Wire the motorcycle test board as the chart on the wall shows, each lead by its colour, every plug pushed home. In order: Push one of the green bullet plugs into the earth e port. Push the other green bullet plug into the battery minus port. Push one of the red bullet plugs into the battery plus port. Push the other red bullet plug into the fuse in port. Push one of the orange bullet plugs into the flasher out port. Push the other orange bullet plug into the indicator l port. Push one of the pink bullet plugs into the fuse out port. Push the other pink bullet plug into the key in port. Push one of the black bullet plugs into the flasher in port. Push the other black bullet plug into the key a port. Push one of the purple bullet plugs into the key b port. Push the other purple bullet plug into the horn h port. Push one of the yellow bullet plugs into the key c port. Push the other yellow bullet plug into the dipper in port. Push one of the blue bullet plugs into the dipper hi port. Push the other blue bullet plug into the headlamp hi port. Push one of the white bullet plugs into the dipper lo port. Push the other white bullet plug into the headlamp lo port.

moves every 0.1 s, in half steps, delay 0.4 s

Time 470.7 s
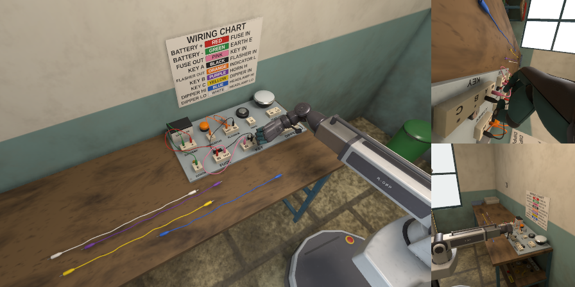C550 R545688421432560543448503414004t518531604i518565605m506536586r491531575l481531568e605654404

hold
hold
hold
hold
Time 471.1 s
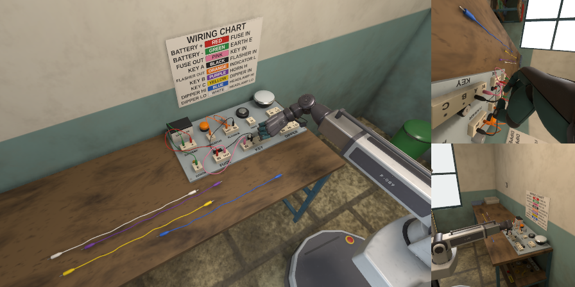C550 R547678420435564541448503414004t518531604i518565605m506536586r492531578l482532570e605645404

R499502501
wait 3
R503496503
R503486503e501486499
R501470501e500472500
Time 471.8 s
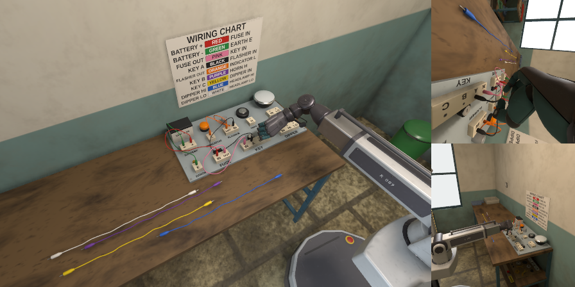C550 R547679420435564541449503414004t518531604i518565605m506536586r492531578l482532570e605645404

R501456501e499458499
R501450501e500452500
R501452501e500452500
R501456501e500456500
R500456503e500456500
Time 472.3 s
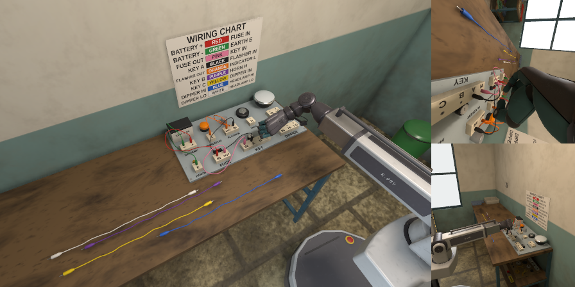C550 R547675420435564541449503414004t518531604i518565605m506536586r492531578l482532570e605642404

R500460503e500460500
R501460501e500460500
R501458501e501458499
R501460501e500460500
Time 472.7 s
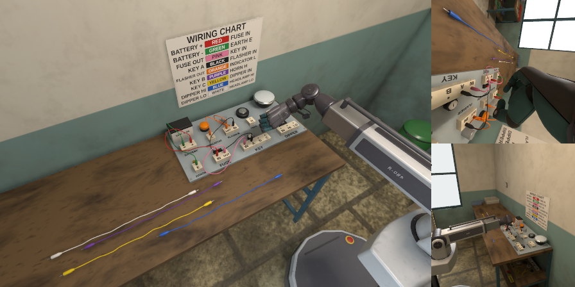C550 R547665420435564541449503414004t518531604i518565605m506536586r492531578l482532570e605631404

R501468501e500466500
R501482501
hold
hold
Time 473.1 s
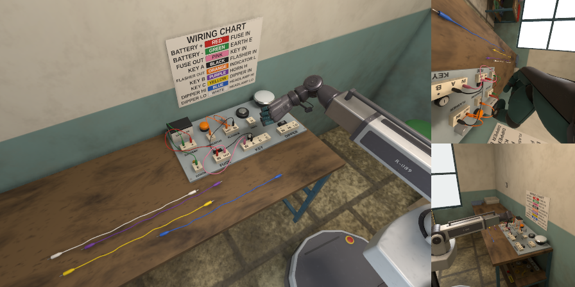C550 R547657420435564541449503414004t518531604i518565605m506536586r492531578l482532570e605623404

hold
hold
B500501500
B505509500
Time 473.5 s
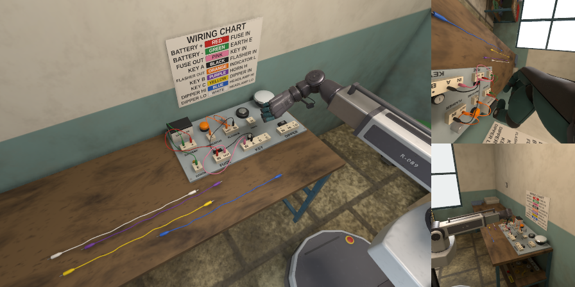C550 R547652420435564541449503414004t518531604i518565605m506536586r492531578l482532570e605618404

B512520500
B518528499
B517527499
B511517500
hold
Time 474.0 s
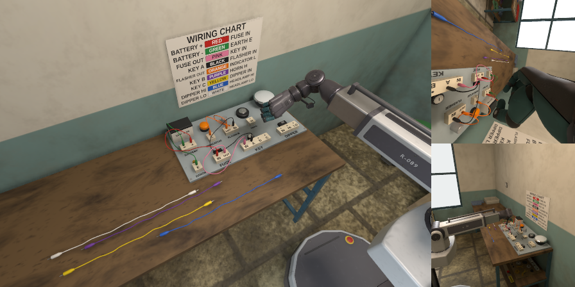C550 R546651420435564541449503414004t518531604i518565605m506536586r492531578l482532570e604618404

hold
hold
hold
hold
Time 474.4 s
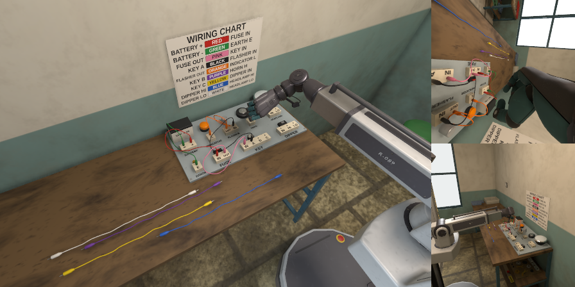C550 R533652422435564541448503414004t518531604i518565605m506536586r492531578l482532570e592618406

hold
hold
R493500490501484499500
R484500479501468496500
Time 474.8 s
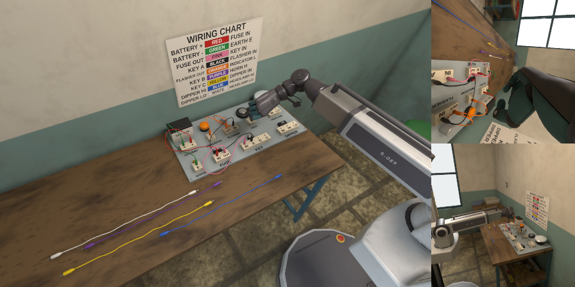C550 R534651422435564541448503414004t518531604i518565605m506536586r492531578l482532570e592618406

R476500470503456494500
R470500465503448494500
R467498462504444496500
R470500462506446494500
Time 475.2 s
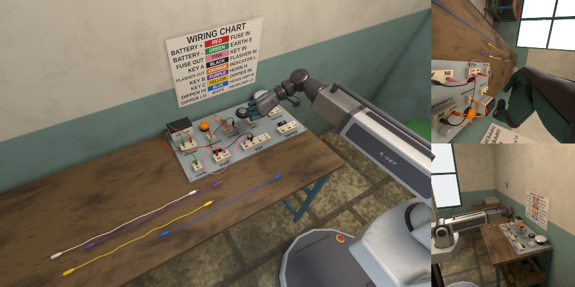C550 R533652421434564539452503412004t518531604i518565605m506536586r492531578l482532570e591618406

R466506455506446492500
R459512448507448487500
R450526436511454480500
R442540425517460472500
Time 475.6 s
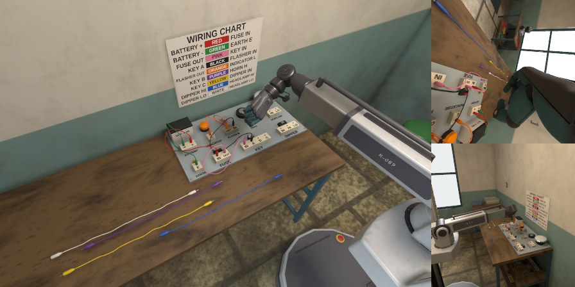C550 R527652412426566515487508401004t518531604i518565605m506536586r492531578l482532570e579616413

R439554420521472465500
R439564420525482460500
R443572427530490459500
R448578431531496458500
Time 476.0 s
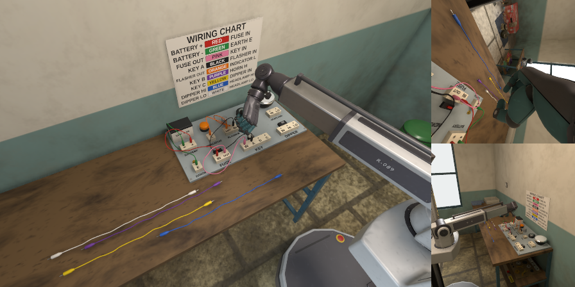C550 R518655400432573492525513404004t518531604i518565605m506536586r492531578l482532570e559615411

R453580436531500458500
R455582441531502458500
R457588446531502458500
R462590451530502462500
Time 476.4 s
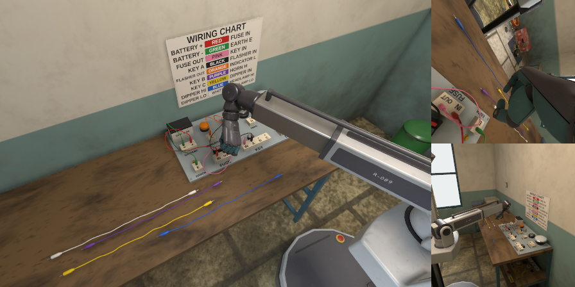C550 R505670383457590498544520413004t518531604i518565605m506536586r492531578l482532570e532619392

R472578463524504470500
R483558477518504479500
R491534489510502487500
R497516494
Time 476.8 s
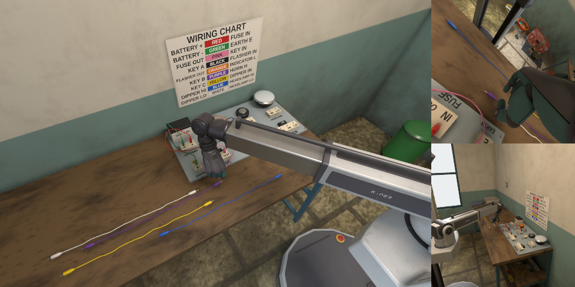C550 R496688371487597521551524418004t518531604i518565605m506536586r492531578l482532570e508632372

R501502501500500500500
hold
hold
hold
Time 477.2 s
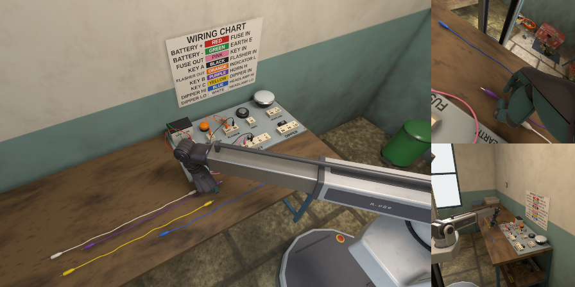C550 R492701365504594534554526420004t518531604i518565605m506536586r492531578l482532570e495646361

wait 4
R516510513492502494500
R530522524486504489500
R527532521487502490500
R516536513492502494500
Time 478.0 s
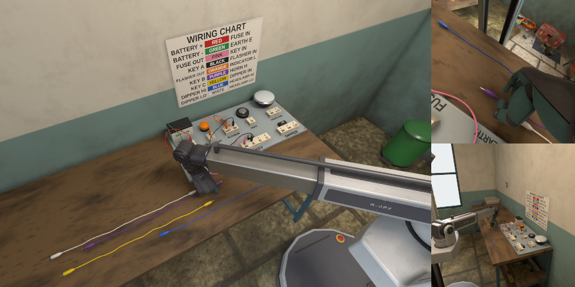C550 R492702365505594535554526420004t518531604i518565605m506536586r492531578l482532570e495646360

R507528507
R504520504
R501512501
R500510503t500502500i500500502
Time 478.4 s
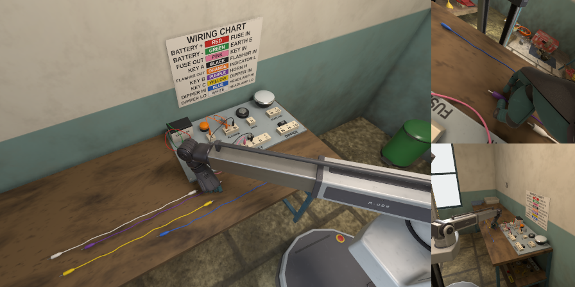C550 R497706368511595528554518418004t518531604i518565605m506536586r492531578l482532570e496651366

Rt500505500i500498502
Ri500498502
Rt500504500i500498502
Rt500501500i499502502
